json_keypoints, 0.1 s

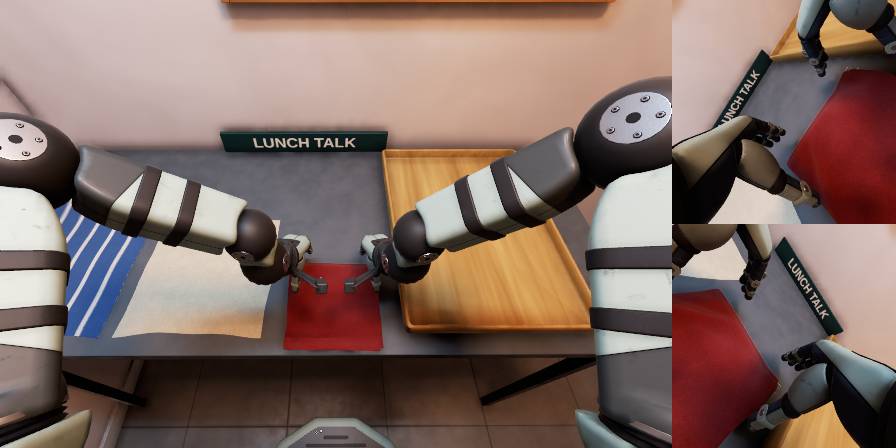R 456 -72 68, -3 0 -100, 98 20 -3, 80, tips 13 -8 104, 18 83 106, 3 87 105, -11 87 102. L 455 72 69, -2 -1 -100, -98 20 2, 81, tips 13 8 104, 18 -86 105, 3 -86 106, -11 -87 102. Base. Head 0 53. Camera 128 0 651, 61 0 -80, 0 -100 0
{"right": {"points": [459.3, -71.9, 187.9, 407.0, -81.9, 69.3, 504.7, -61.4, 66.6], "thumb": [12.7, -7.6, 104.0], "index": [17.6, 83.1, 106.1], "middle": [3.3, 86.6, 105.1], "ring": [-10.5, 87.3, 102.1]}, "left": {"points": [457.7, 72.4, 188.8, 405.9, 81.7, 69.8, 504.4, 61.3, 67.8], "thumb": [12.8, 8.1, 103.9], "index": [17.9, -85.9, 105.3], "middle": [3.3, -86.3, 105.7], "ring": [-11.0, -86.7, 102.4]}, "base": [0.0, 0.0, 0.000], "head": [-0.001, 0.918]}

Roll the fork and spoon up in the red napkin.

{"right": {"points": [472.7, -71.4, 188.5, 424.0, -81.4, 68.4, 521.9, -60.9, 68.6], "thumb": [12.7, -7.5, 104.4], "index": [17.8, 86.0, 104.8], "middle": [3.7, 86.4, 105.4], "ring": [-10.1, 86.9, 101.9]}, "left": {"points": [472.2, 72.4, 189.3, 422.9, 81.3, 69.2, 521.4, 60.9, 69.4], "thumb": [12.8, 8.2, 103.9], "index": [17.8, -86.1, 105.3], "middle": [3.8, -86.0, 105.0], "ring": [-10.9, -86.7, 102.3]}}
